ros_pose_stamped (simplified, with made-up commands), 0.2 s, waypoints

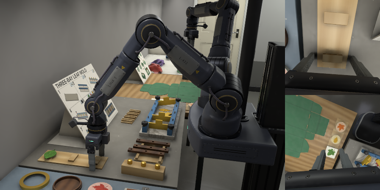R 203 -641 312, 0 0 -100, -43 90 0, 36. L 501 285 13, 0 0 -100, 1 -100 0, 97. Base. Camera 187 1147 570, 16 -94 -31, -98 -18 3
right_pose: {position: {x: 0.2033, y: -0.6414, z: 0.3124}, orientation: {x: 0.218, y: -0.976, z: 0.000, w: 0.001}}
right_gripper: {position: 0.0360}
left_pose: {position: {x: 0.5013, y: 0.2851, z: 0.0133}, orientation: {x: 1.000, y: 0.006, z: 0.002, w: 0.000}}
left_gripper: {position: 0.0965}
base: {forward: 0.0000, left: 0.0000, turn_left: 0.000}

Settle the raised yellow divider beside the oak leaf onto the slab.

right_pose: {position: {x: 0.2132, y: -0.6110, z: 0.2938}, orientation: {x: 0.338, y: -0.941, z: -0.014, w: -0.004}}
right_gripper: {position: 0.0240}
left_pose: {position: {x: 0.5013, y: 0.2852, z: 0.0133}, orientation: {x: 1.000, y: 0.006, z: 0.001, w: 0.000}}
base: {forward: 0.0000, left: 0.0001, turn_left: 0.000}
